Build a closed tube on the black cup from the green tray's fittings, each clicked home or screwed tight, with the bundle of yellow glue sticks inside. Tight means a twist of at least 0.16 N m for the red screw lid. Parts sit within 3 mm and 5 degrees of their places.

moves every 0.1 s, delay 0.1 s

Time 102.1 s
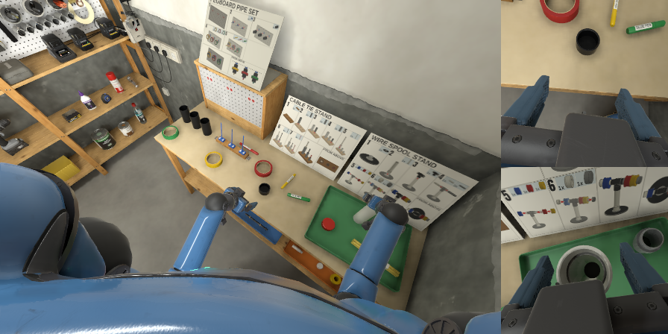C557 R630693336538578549579500439080e558650244 L493700346541579546575500433094e441649244

R500499500500500500460
R500499500500500500460
R500499500500500500490
R500499500500500500490
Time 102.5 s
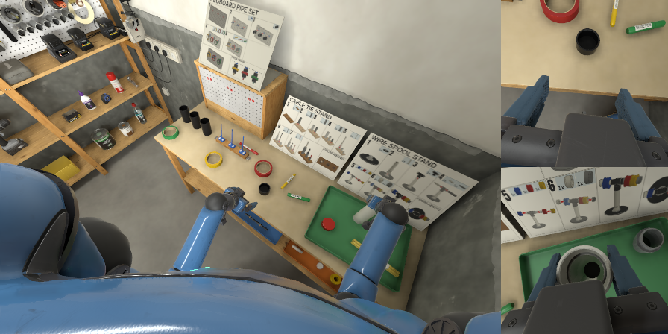C557 R630693336538578549579500439061e558650244 L493700346541579546575500433094e441649244

R500499500500500500490
R499496500
R498491500
R494486501500499500500
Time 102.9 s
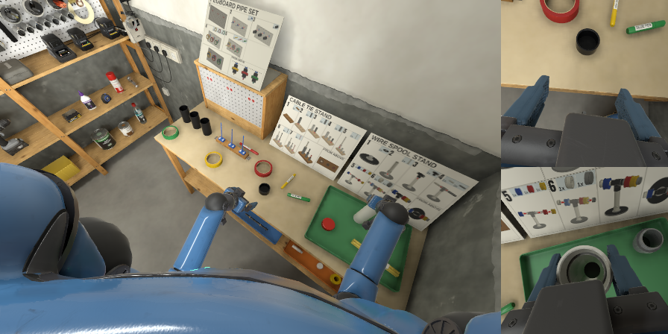C557 R629691336538578549579500439061e558650244 L493700346541579546575500433094e441649244

R488482504499497500500
R476482508498494500500
R464484512498491501500
R452488516498489501500
